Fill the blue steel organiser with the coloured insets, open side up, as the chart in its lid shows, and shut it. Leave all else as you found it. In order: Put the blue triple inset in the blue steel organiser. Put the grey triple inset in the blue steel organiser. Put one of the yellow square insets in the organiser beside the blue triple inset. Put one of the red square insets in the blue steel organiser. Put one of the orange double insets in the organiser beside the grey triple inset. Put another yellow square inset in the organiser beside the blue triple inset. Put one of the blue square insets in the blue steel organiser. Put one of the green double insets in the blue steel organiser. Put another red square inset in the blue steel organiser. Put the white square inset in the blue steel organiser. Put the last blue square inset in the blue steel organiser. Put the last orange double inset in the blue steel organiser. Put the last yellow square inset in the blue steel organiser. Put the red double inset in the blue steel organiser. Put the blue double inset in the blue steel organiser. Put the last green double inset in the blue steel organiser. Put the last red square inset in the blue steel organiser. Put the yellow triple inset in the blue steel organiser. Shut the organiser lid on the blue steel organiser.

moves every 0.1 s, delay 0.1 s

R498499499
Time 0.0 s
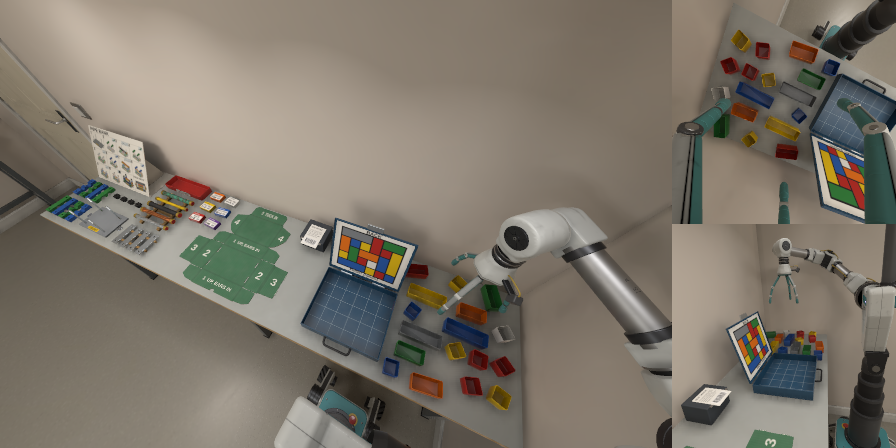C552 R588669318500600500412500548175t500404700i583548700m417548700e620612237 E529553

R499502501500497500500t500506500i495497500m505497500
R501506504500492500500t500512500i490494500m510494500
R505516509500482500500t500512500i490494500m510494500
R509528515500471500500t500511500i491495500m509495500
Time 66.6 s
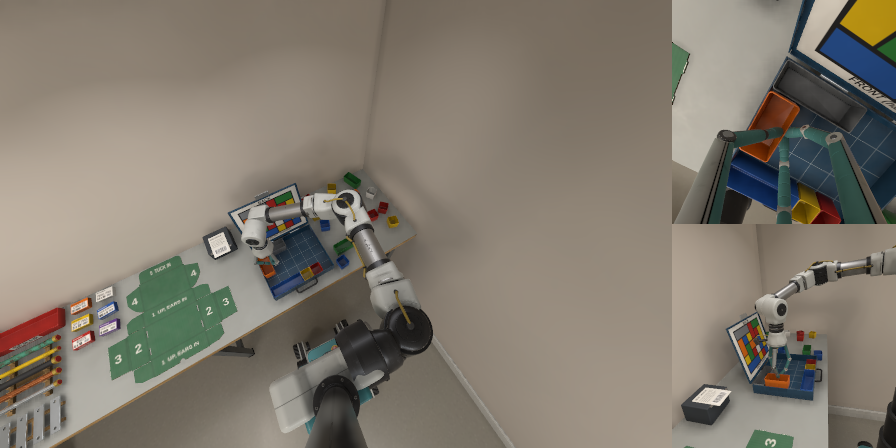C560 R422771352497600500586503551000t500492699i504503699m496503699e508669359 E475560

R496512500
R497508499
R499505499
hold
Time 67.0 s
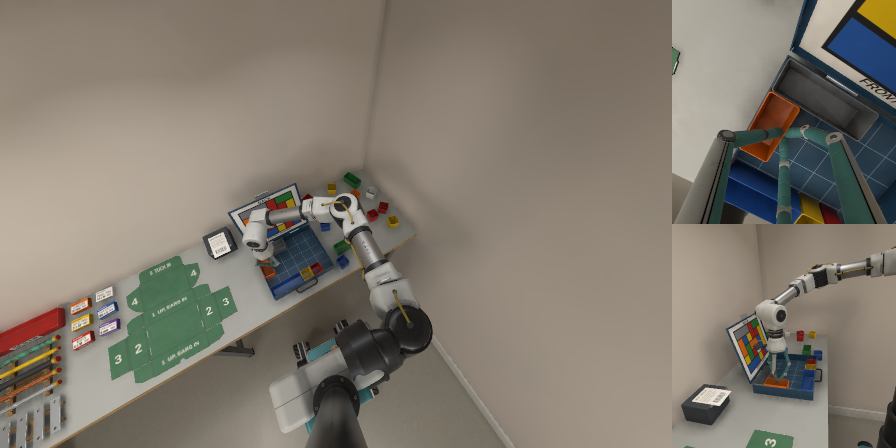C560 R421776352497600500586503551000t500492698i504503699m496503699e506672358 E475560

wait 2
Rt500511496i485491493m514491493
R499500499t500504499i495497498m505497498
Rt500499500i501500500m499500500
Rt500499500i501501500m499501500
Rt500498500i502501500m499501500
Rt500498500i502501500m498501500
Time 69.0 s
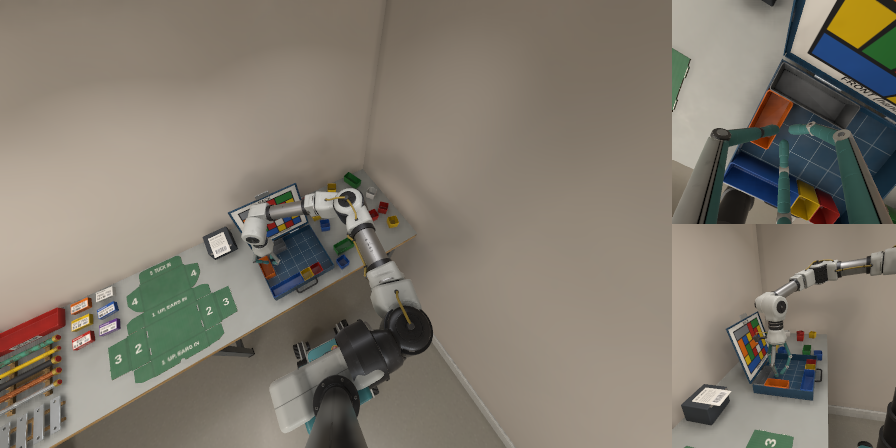C560 R424767354497600500588503547017t500485699i513508699m487508699e510667360 E475560

R565492524500545500500e563486512
R573496527499551500500e569491509
R577497528500554501500e574492505
R578499528500555501500e574493501
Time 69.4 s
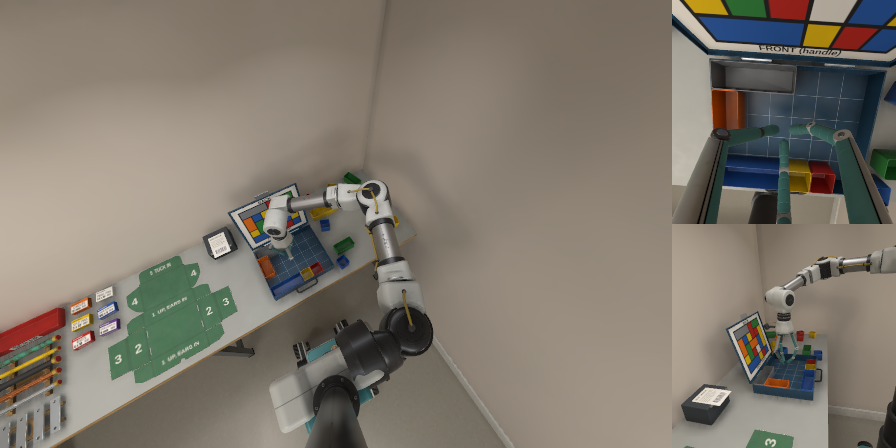C560 R447764363496600502600504493017t500485699i513508699m487508699e534662364 E475560

R579500528500556500500e573494496
R579499529500556500500e572494492
R579497529500555500500
R579499529500555500500
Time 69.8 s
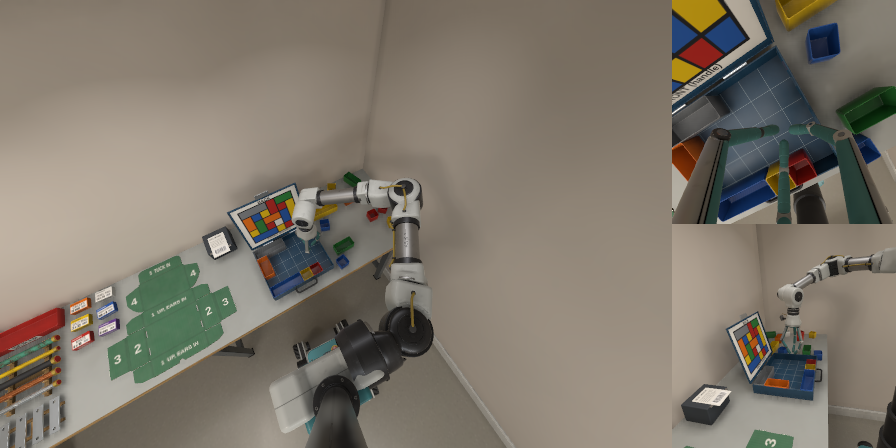C560 R472763373497600504577505436017t500485699i513508699m487508699e557658361 E475560

R579499529500555500500
R579499529500556500500
R579499529500555500500e558499475
R579498529501555499500
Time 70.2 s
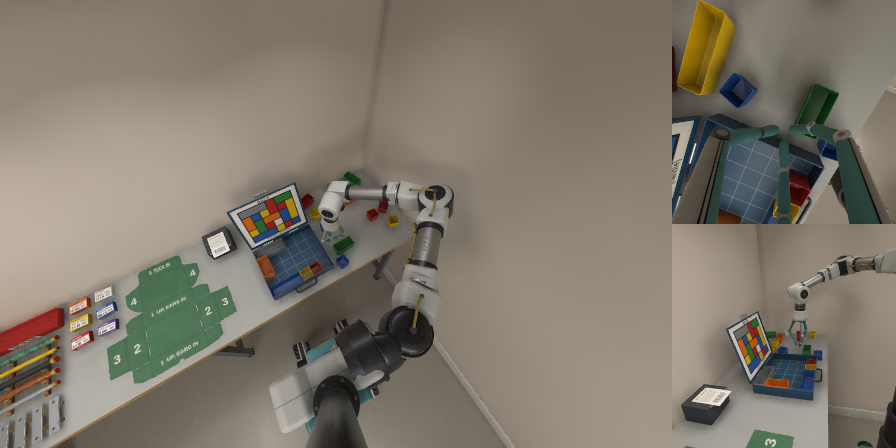C560 R497763383499600505526505404017t500485699i513508699m487508699e577658354 E475560

R579498529501555499500
R579499529501555499500
R579499530501555499500
R579499530501555499500
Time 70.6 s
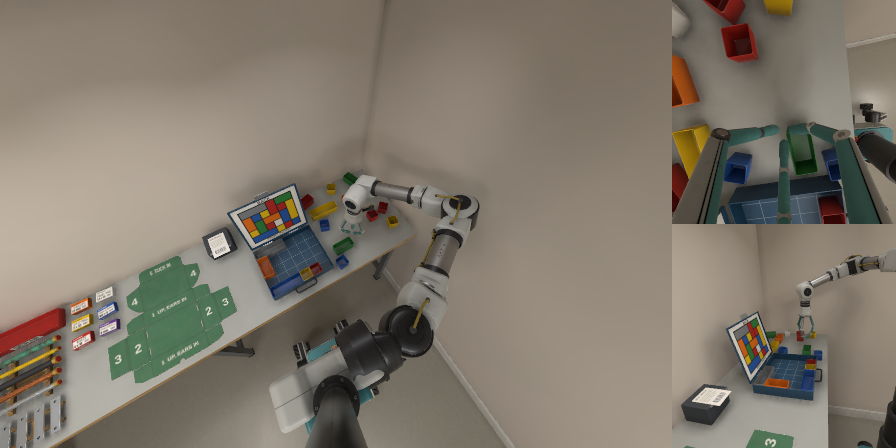C560 R519764392502600505474506404017t500485699i513508699m487508699e588659348 E475560

R579498530501555499500e530501477
R579498530501555499500e525501479
R576498529501554499500e520500483
R565500524501548500500
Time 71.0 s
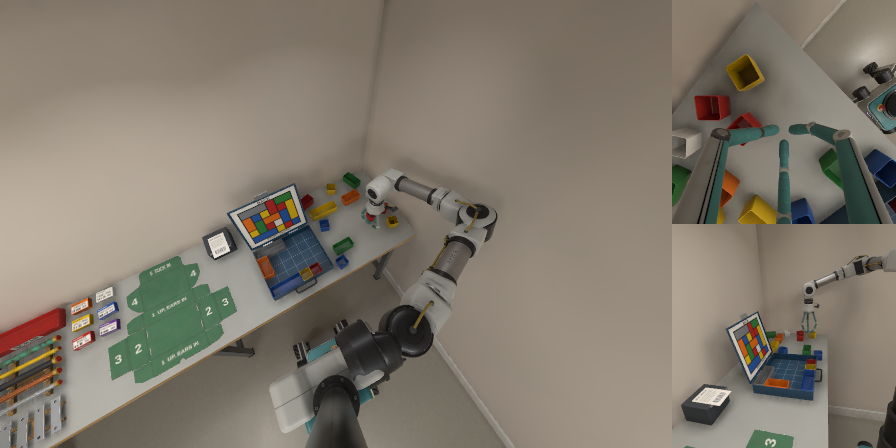C560 R547764403506600503419506442017t500485699i513508699m487508699e600660339 E475560

R551501519501540499500
R535503513501527499500
R523505508501516499500
R513508504
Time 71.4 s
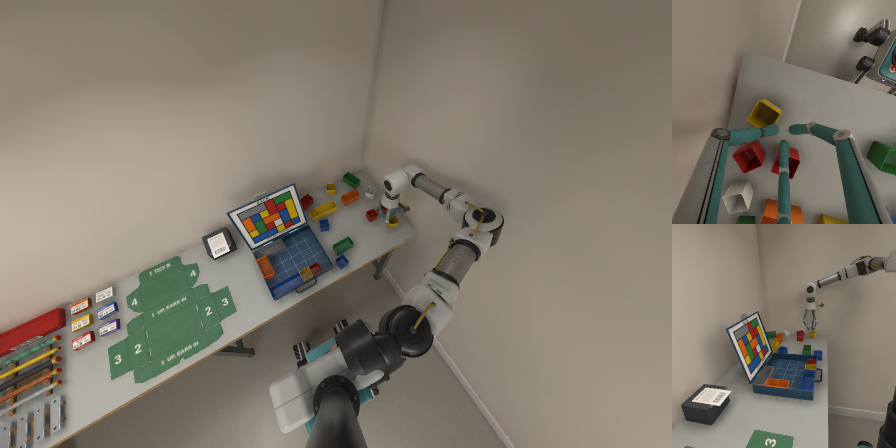C560 R561765408507600501403507475017t500485699i513508699m487508699e602660337 E475560

R507511501
R503513500
R501512499
R500508499
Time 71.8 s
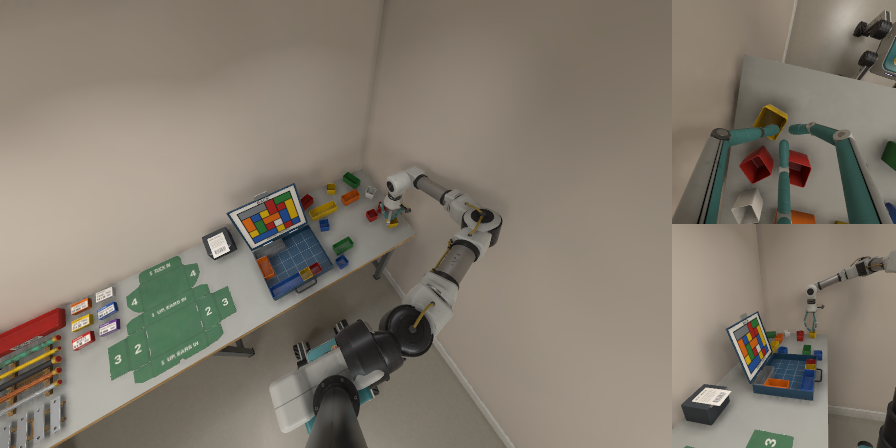C560 R563769409507600501403507477017t500485699i513508699m487508699e601661337 E475560

hold
hold
hold
hold
R500505498500501500500
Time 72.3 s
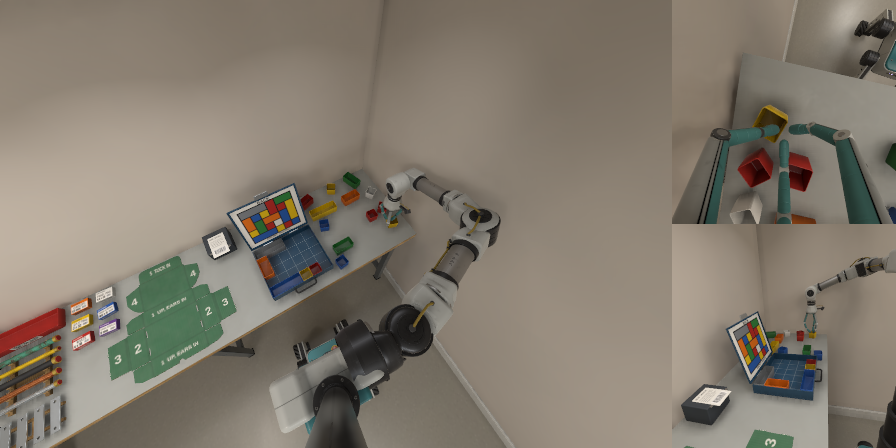C560 R564771409507600501403507477017t500485699i513508699m487508699e601662338 E475560

R500511498
R500517498
R499517499
R499512499501500500500
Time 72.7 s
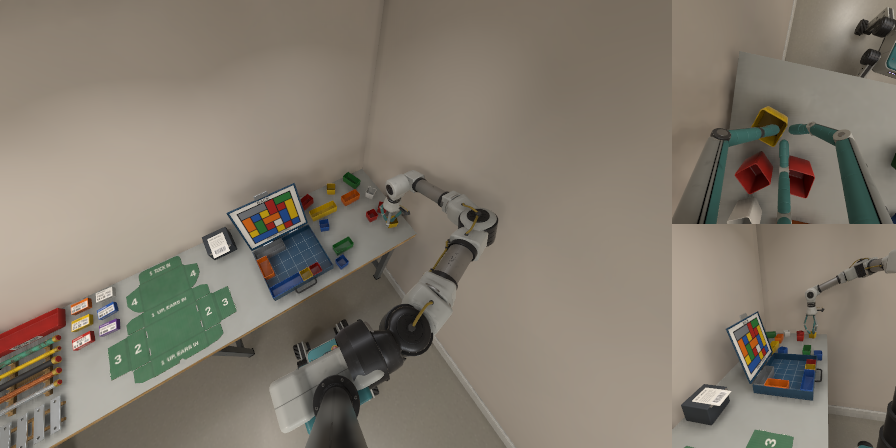C560 R564775409507600501403507478017t500485699i513508699m487508699e600664338 E475560

R499506498
hold
hold
hold
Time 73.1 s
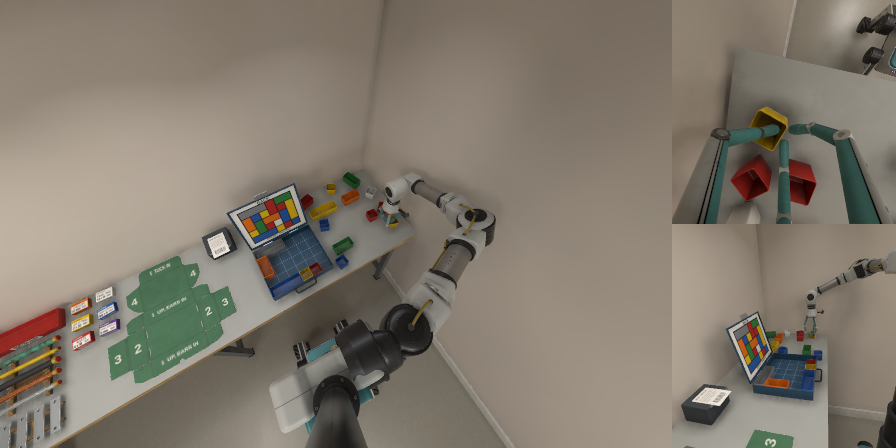C560 R564777409507600502403507478017t500485699i513508699m487508699e600664339 E475560

hold
hold
hold
hold
R499497498
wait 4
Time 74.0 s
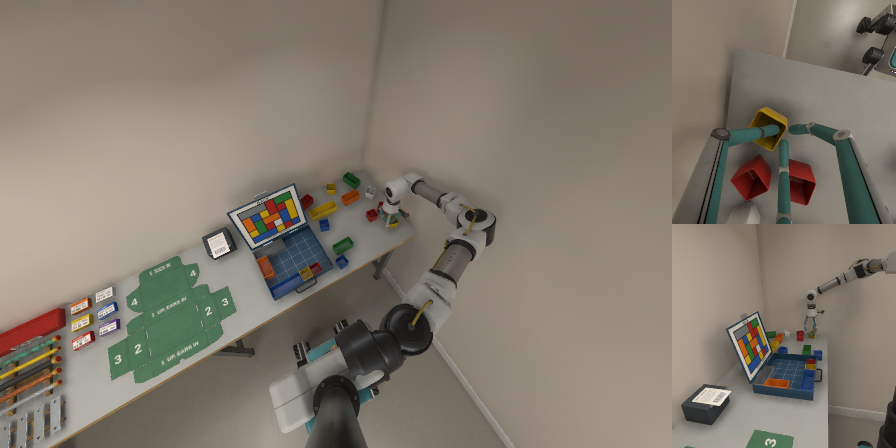C560 R564777409507600502403507478017t500485699i513508699m487508699e600664338 E475560

Rt500503500i496498500m503498500
hold
Rt500503500i496498500m503498500
Rt500503500i496497500m504498500
Rt500503500
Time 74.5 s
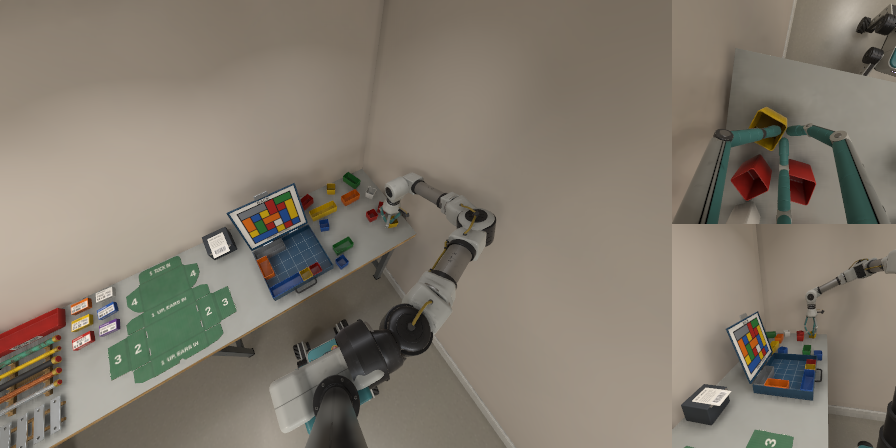C560 R564777409507600502403507478008t500489699i508505699m491505699e600664338 E475560

Rt500503500i496498500m504498500
Rt500499500i496497500m504498500
Ri501500500m504497500
Rt500499500i501500500m504497500
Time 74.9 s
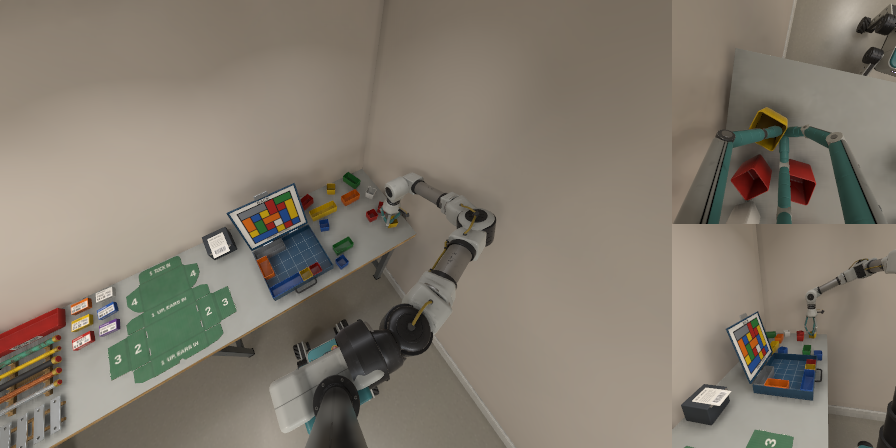C560 R564777409507600502403507478003t500489699i506503700m495503700e600664339 E475560

Rt500507498i492495496m507496496
Rt500513496i483491493m513492493
Rt500517494i478488490m519489490
R500493498
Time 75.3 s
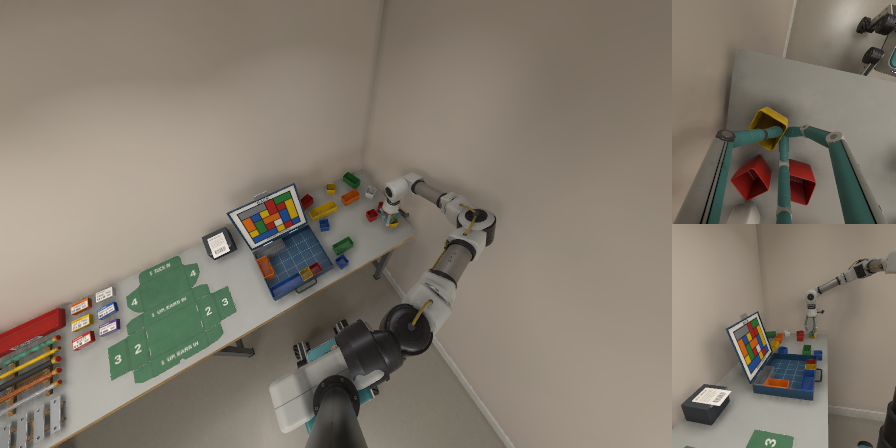C560 R564777409507600502403507478000t500491699i504502699m496502699e600664339 E475560

R500483498
R499465499
R499445499
R491442494500494500500
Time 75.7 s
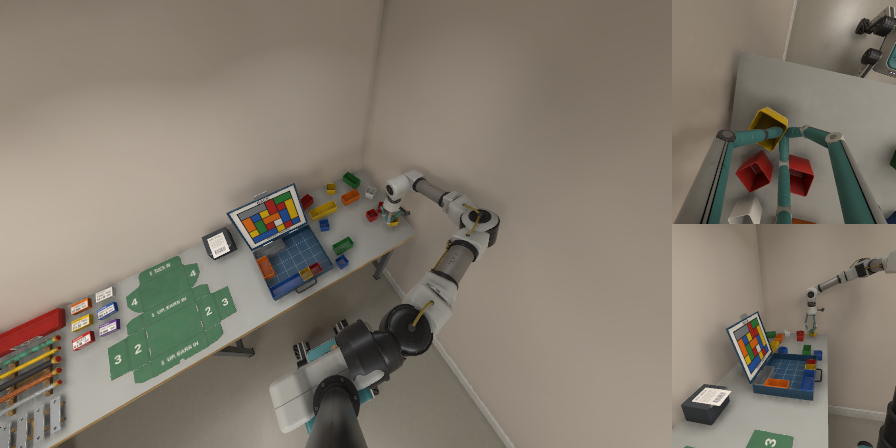C560 R564769409507600502403507478000t500491699i504502699m496502699e602662336 E475560

R476455485499484499500e505488496
R458474475499471498500e499491502
R443487468498460498500e492494508
R434495463498452497500e486496512
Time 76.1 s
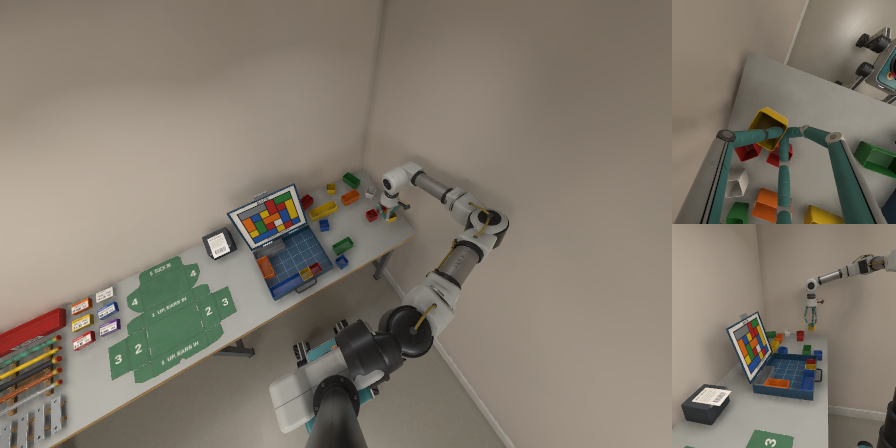C560 R555758405507600503409508460000t500491699i504502699m496502699e603659335 E475560

R429497460498447497500e482496516
R427498458498445497500e478495519
R426498457498445498500e473495522
R426498457498445498500
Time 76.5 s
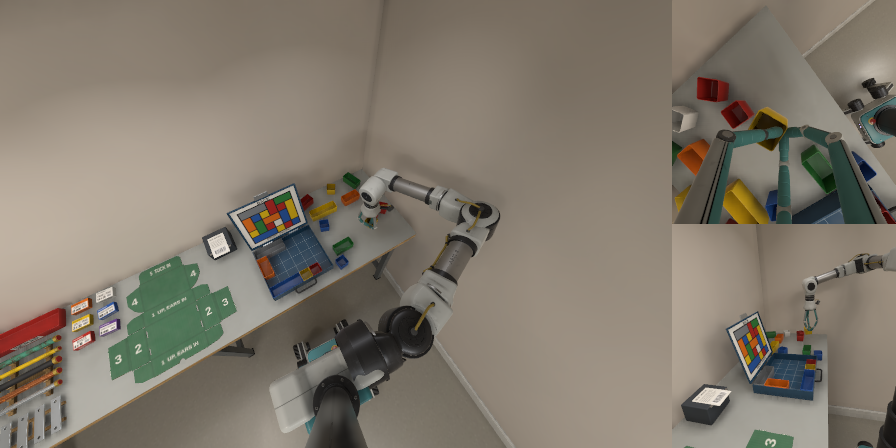C560 R533758393508600506446509416000t500491699i504502699m496502699e598657340 E475560

R426498457498445498500
R425499456498445498500
R425499457498445498500e454496527
R426499457499445498500e451496526
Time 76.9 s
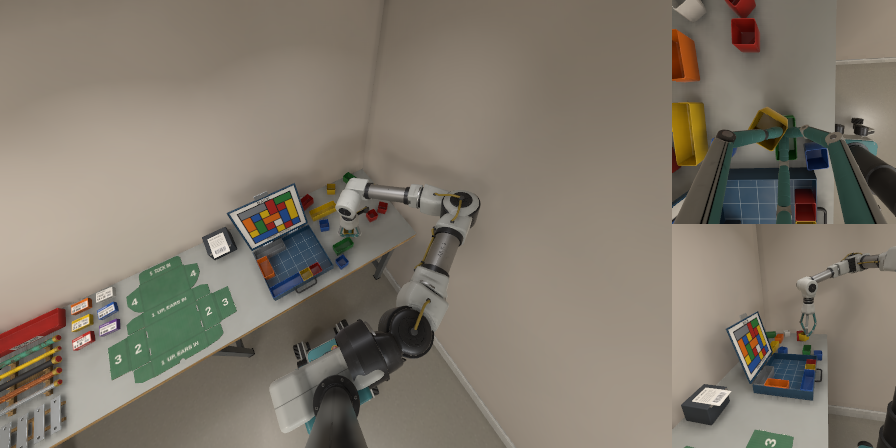C560 R510757380507599508504508400000t500491699i504502699m496502699e587656349 E475560

R426499456500445498500e446496525
R427498456501445499500e444496522
R427499456502446499500
R427499457503446500500
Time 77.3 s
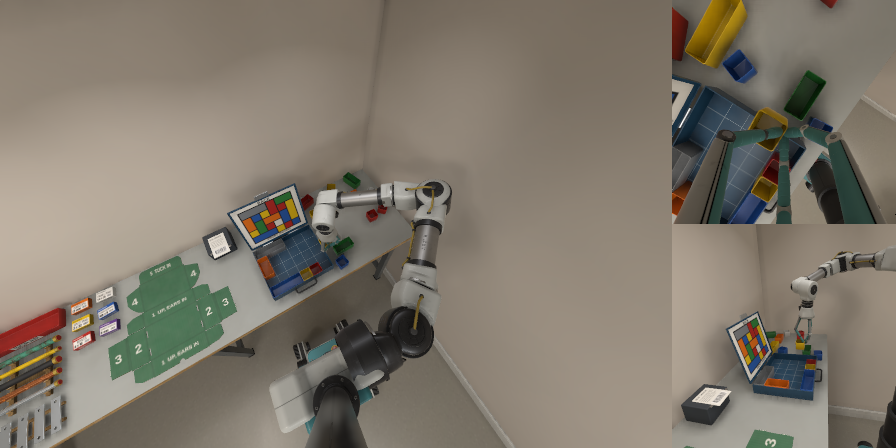C560 R486758367503599511561507421000t500492699i504502699m496502699e569654358 E475560

R427499457503445500500
R427499457503445500500e438498510
R427499457503445499500
R427499458503445499500
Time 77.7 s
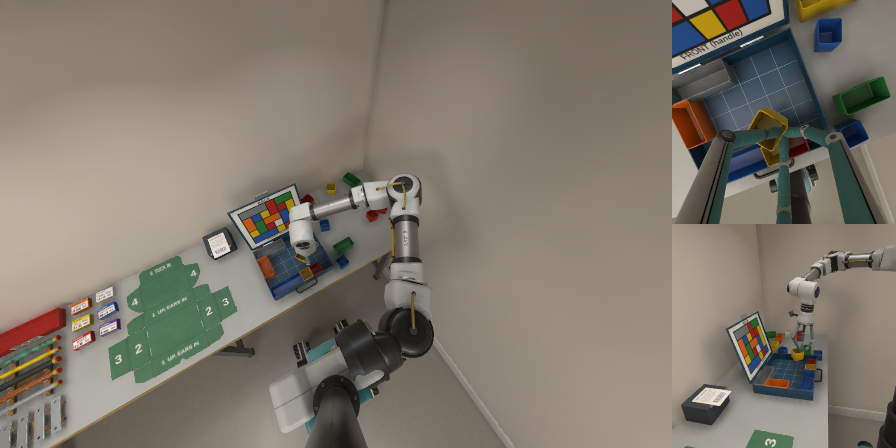C560 R463758354496599514595508470000t500492699i504502699m496502699e548654363 E475560

R427499458502445499500
R434499462502449500500
R446500468502456500500
R461501477502467501500e468501495
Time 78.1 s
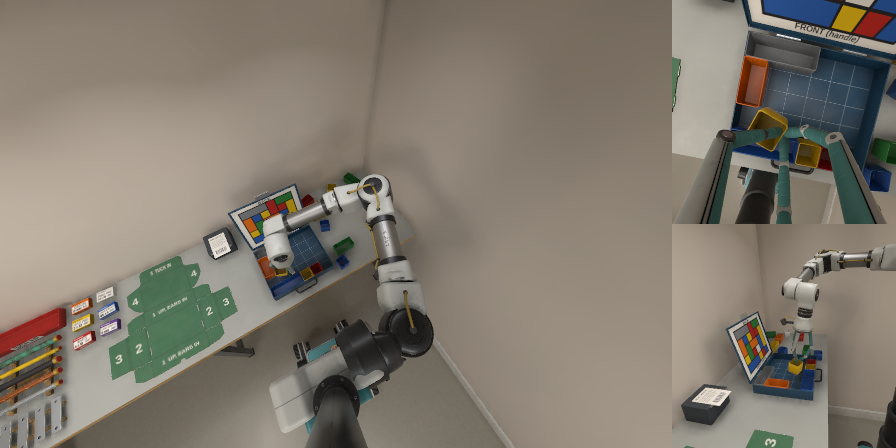C560 R439758341489599512594506534000t500492699i504502699m496502699e524655363 E475560

R474502484501479501500e478502496
R483504490500488501500
R491507493
R495508496
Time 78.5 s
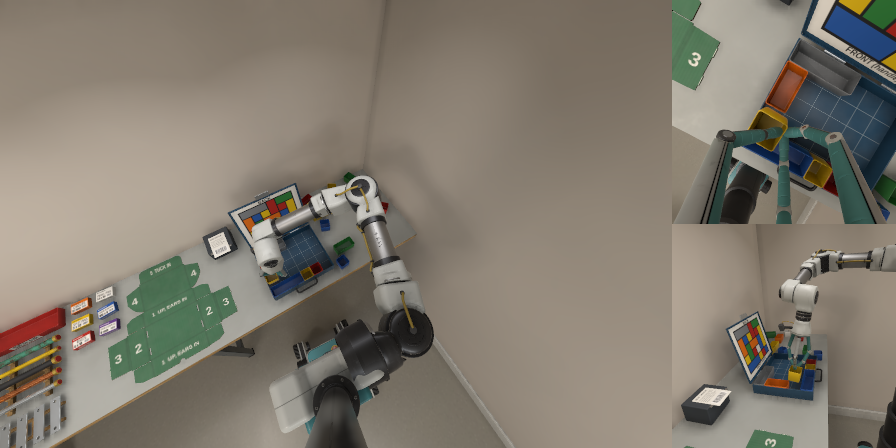C560 R432759337486598510586507551000t500492699i504502699m496502699e518655362 E475560

hold
hold
hold
hold
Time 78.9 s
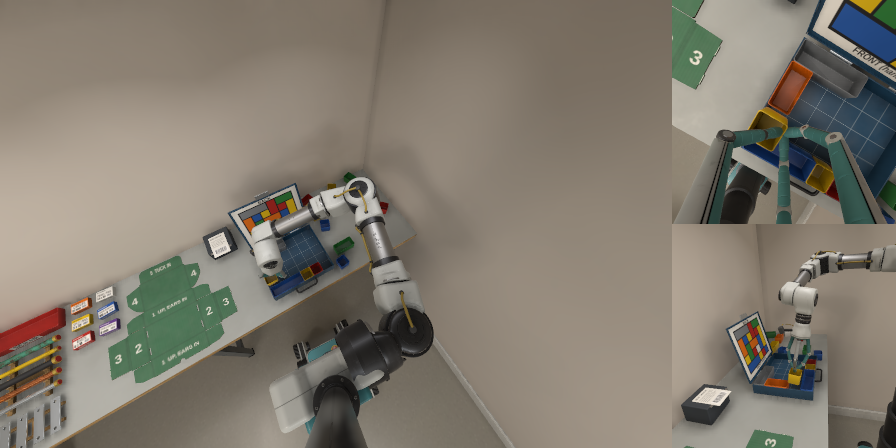C560 R431760336486598510585507552000t500492699i504502699m496502699e517656362 E475560

hold
hold
R500500499501500500500
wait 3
R500499498503500499500
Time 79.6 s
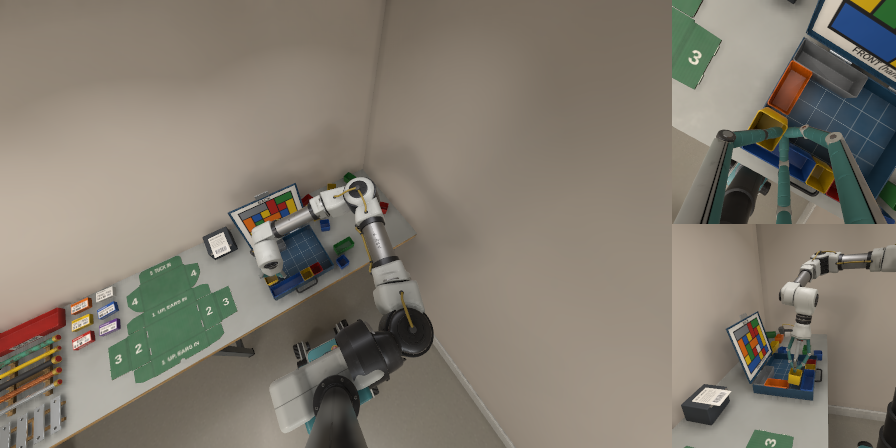C560 R431761336486598511585507552000t500492699i504502699m496502699e517656362 E475560

R500500497505499499500
R500502497505499499500
R500504498
R500505499
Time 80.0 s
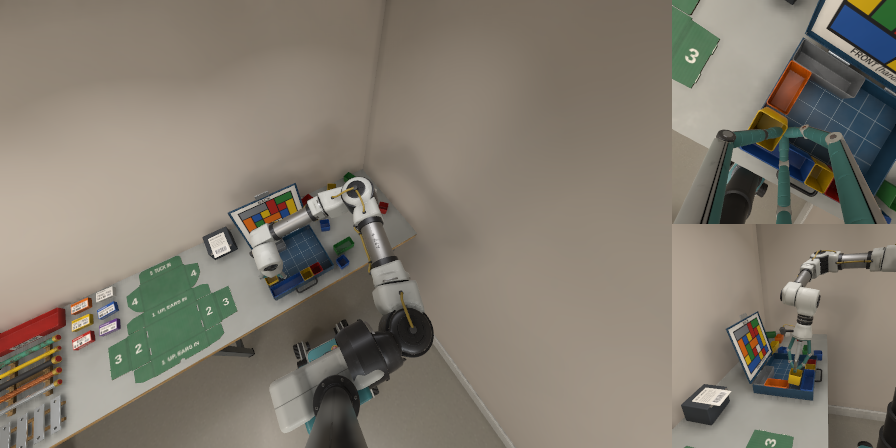C560 R431761336487598515585504552000t500492699i504502699m496502699e514655361 E475560

R500506499
R500506499
R499506499
R500505498
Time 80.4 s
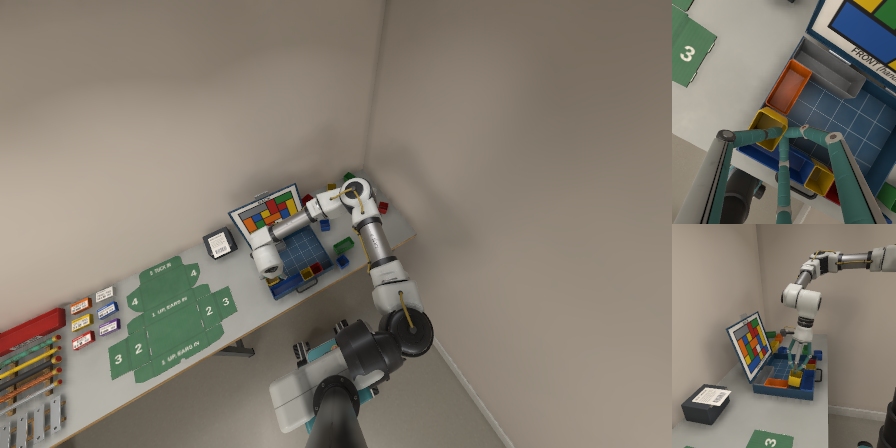C560 R432763336487598515585503553000t500492699i504502699m496502699e514657361 E475560

R500504498
R500504498
R499504499
R498507501496500498500
